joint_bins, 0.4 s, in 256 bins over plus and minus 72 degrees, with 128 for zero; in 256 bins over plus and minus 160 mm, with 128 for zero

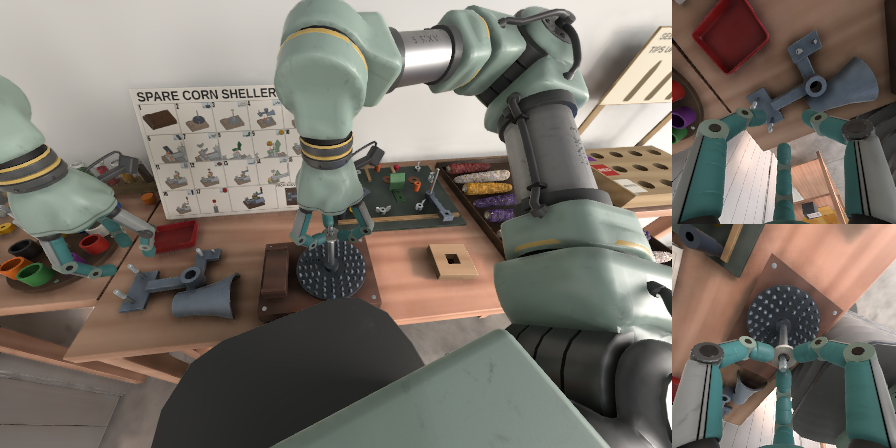R joints 115 33 -84 129 -99 112 73, 326 -112 138, 0 -1 -100, -98 20 -1, 24, tips 0 -21 132, 17 9 132, -17 9 132. L joints 117 45 -99 113 -106 112 -72, 432 212 123, 0 0 -100, -21 -98 0, 46, tips 0 32 147, 27 -16 147, -27 -15 147. Torso joints 193. Base. Head -22 47. Camera 99 -30 429, 63 -26 -73, -37 -93 0

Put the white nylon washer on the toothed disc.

118 128 123 135 118 122 136 15 128 128 128 128 128 128 128 128 128 128 128 128 128 128 128 128 85 128 128 128 128 128 128 128 128 128 128 128 128 128 128 128
